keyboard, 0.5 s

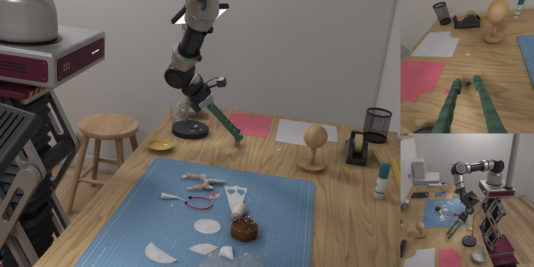R 149 594 1494, 69 72 8, 11 1 -99, 30. Camera 640, 2 37 93, 100 -7 0

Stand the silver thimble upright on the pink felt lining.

> d10 f16 w1
